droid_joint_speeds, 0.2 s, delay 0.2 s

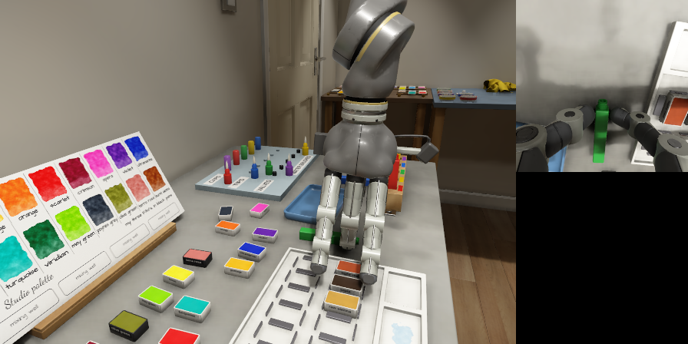R joints -20 62 52 124 -100 51 -14, 234 399 24, 2 5 -100, -71 71 2, 17, tips 0 -21 175, 30 122 159, 0 20 178, -30 124 157. Torso joints 829. Base. Camera -135 738 302, 84 -42 -34, -46 -89 -4

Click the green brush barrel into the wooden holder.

[-0.02, 0.01, -0.01, -0.01, 0.01, 0.00, -0.05, 0.94, 0.000, 0.010, 0.001, 0.000, 0.000, 0.000, 0.000, -0.007, 0.002, 0.000, 0.000, 0.000, 0.000, 0.000, 0.000, 0.00]
